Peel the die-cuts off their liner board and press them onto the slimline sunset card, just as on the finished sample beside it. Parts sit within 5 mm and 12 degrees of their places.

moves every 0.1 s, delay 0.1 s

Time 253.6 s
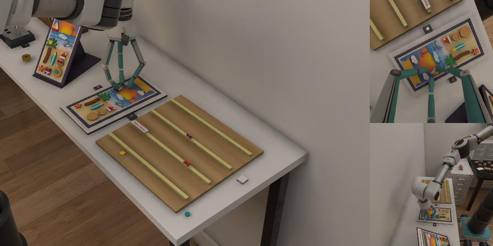C541 R455727560495599485405500531026t500481700i517510699m483509700e456623484

R500498499
R498493500
R497489501501500499500
R501489503505500498500
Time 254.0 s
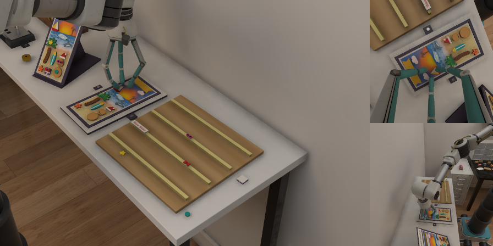C541 R455726560496599485405500531026t500481700i517510699m483509700e457622483

R507492504510500497500
R510495505512500496500
R510497504512500497500
R506497503508500498500
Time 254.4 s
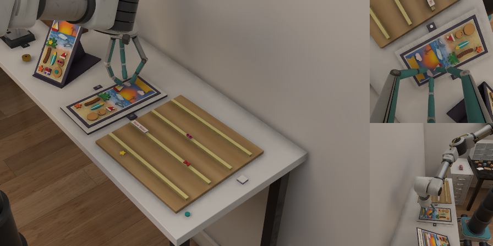C541 R458724562500600496405501531026t500481700i517510699m483509700e466623477

hold
hold
R498499500501500500500
hold
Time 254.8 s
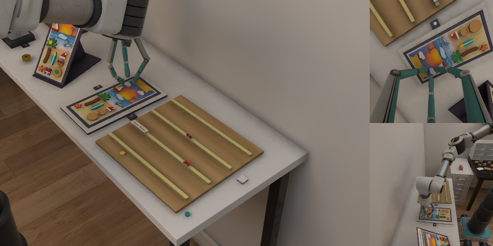C541 R459724563500600500405500531026t500481700i517510699m483509700e468623475

hold
hold
R504496494500503500500t500499500i501500500m499501500
R510492486500507500500
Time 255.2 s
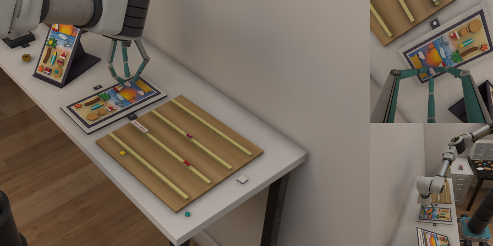C541 R459724562500600501405500531026t500481700i517510699m483510700e469623475

R523491471500514500500
R534492457500520500500
R543494446500525500500e546500447
R547495440500527500500
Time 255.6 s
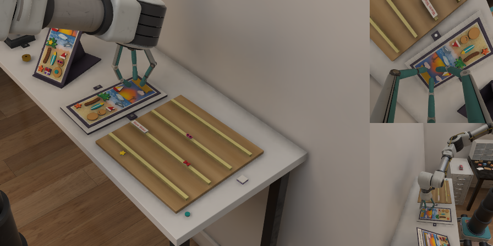C541 R468722551500600501412500548028t500480700i518510700m482510700e480623463

R548496438499528500500
R548498437499529500500
R548499437499529500500
R548499438499529500500e526498439
